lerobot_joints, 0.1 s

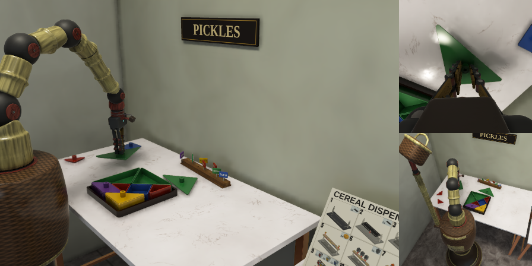R joints -10 34 35 74 0 36 -97, 666 110 82, 1 0 -100, 96 28 1, 21. Torso joints 329. Base. Camera -625 -1242 757, 79 53 -31, 56 -83 -1
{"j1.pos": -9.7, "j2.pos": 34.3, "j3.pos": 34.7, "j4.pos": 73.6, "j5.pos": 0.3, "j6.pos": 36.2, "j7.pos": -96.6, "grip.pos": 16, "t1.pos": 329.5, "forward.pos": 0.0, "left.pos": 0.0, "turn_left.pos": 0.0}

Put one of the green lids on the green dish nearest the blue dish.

{"j1.pos": -5.9, "j2.pos": 29.3, "j3.pos": 35.5, "j4.pos": 77.9, "j5.pos": 0.8, "j6.pos": 36.7, "j7.pos": -90.7, "grip.pos": 0, "t1.pos": 329.5, "forward.pos": 0.1, "left.pos": 0.1, "turn_left.pos": 0.0}
